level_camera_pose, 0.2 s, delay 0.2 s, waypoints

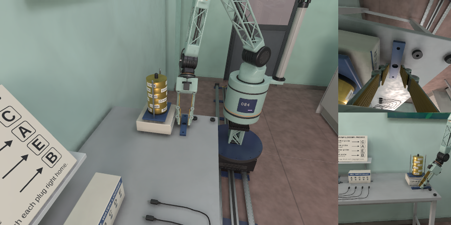R 89 669 923, -7 83 -55, 99 0 -13, 44. Base. Camera 701, 0 55 83, 100 0 0
R522667481493583445599500487044 B500500500

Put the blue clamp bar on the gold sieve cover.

R522667481492583445599501487017 B501500500
